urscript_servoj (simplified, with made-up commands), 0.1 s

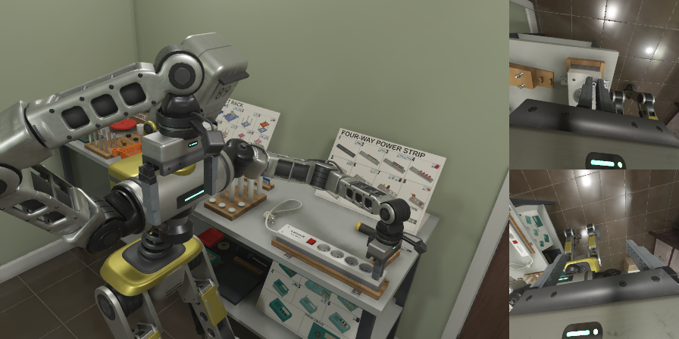R joints 164 40 -115 97 -33 111 -125, 282 -192 471, 0 0 -100, 0 -100 0, 110. L joints 61 53 -57 86 73 -98 19, 487 339 74, 0 0 -100, -14 -99 0, 8. Torso joints 378. Base. Camera 673 -543 793, -52 72 -45, 79 61 5
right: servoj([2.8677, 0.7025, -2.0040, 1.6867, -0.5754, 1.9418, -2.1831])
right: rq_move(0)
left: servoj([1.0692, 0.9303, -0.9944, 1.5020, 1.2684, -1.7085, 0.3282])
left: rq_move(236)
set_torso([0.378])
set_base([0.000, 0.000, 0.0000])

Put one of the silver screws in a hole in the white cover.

right: servoj([2.8684, 0.7030, -2.0040, 1.6882, -0.5752, 1.9415, -2.1824])
left: servoj([1.0641, 0.9283, -0.9951, 1.4961, 1.2644, -1.7014, 0.3242])
left: rq_move(254)
set_base([0.000, 0.000, -0.0001])
